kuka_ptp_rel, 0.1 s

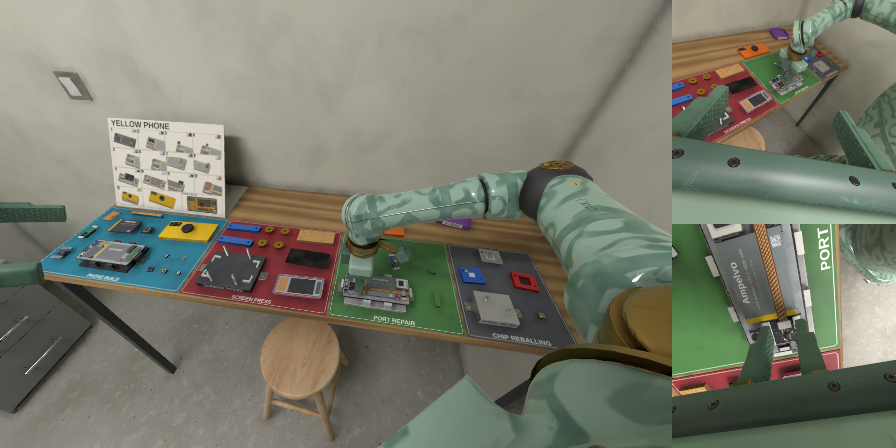R joints 78 57 -95 112 100 -91 33, 410 -271 55, -1 -1 -100, -78 63 0, 24. L joints 64 52 -38 105 -80 83 -62, 453 142 372, 1 -92 -39, -99 -5 9, 110. Torso joints 376. Base. Camera 126 -42 568, 64 -37 -67, -50 -87 0

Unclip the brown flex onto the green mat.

R: PTP_REL {A1 -0.41, A2 -0.11, A3 -0.03, A4 -0.26, A5 -0.47, A6 0.38, A7 -0.20}
